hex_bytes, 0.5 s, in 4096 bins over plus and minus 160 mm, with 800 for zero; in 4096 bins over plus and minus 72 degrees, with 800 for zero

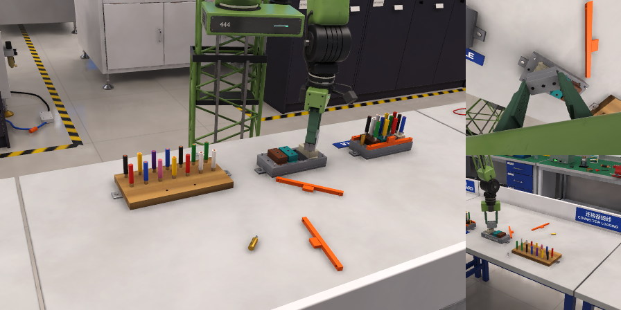R 235 498 1085, 0 100 0, -31 0 -95, 51. Base. Camera 583, 3 46 89, 100 -6 0

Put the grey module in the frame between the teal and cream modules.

6C28478508058033E399F800800800
